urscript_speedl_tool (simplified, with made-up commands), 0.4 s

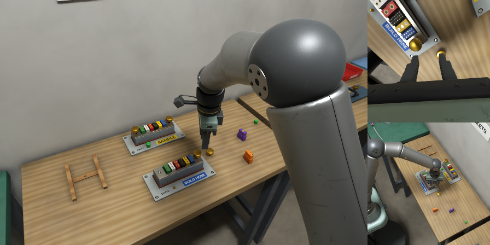R 85 530 556, 0 100 0, 0 0 100, 38. Camera 632, 2 64 77, 100 -3 0

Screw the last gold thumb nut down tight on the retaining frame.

speedl(in_tool([-0.024, 0.024, 0.014, -0.01, 0.00, -1.96]), a=5)
rq_move(157)
